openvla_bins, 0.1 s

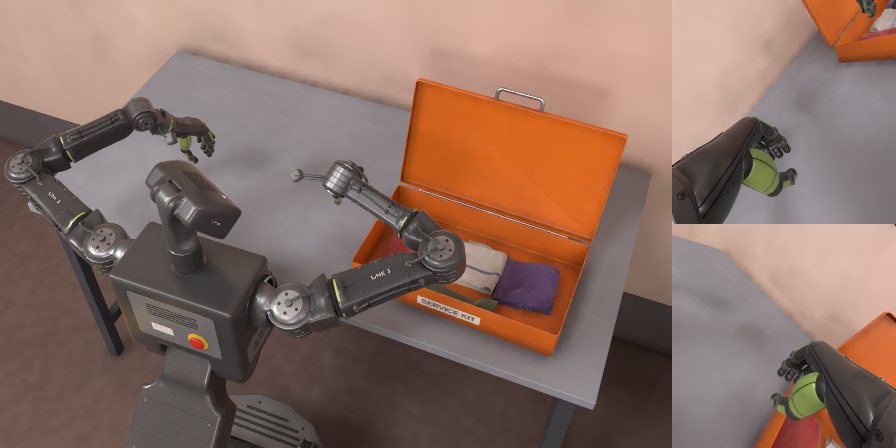R 8 -75 1902, 0 56 83, 12 -82 55, 26, tips 15 26 124, 21 68 126, 4 68 125, -13 68 121, -28 70 109. L -355 -181 2028, 12 66 74, -79 51 -33, 24, tips 15 -27 124, 21 -66 125, 4 -66 125, -12 -67 122, -28 -69 109. Base. Camera 1562, -2 -67 -74

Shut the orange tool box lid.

137 124 121 133 130 128 69 128 128 128 128 128 128 128 128 128 128 128 128 128 128 128 128 128 128 128 128 128 64 128 128 128 128 128 128 128 128 128 128 128 128 128 128 128 128 128 128
